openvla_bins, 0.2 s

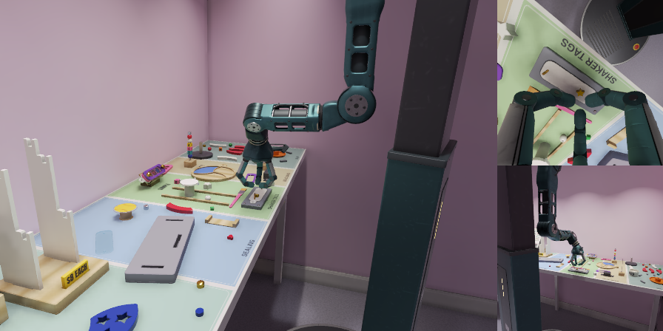R 26 68 1064, -3 95 30, -16 29 -94, 18, tips 0 -17 137, 15 9 136, -15 9 136. Base. Camera 428, 3 -95 -30

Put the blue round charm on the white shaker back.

127 129 124 129 134 130 34 128 127 128 129 129 128 128 128 128 128 128 128
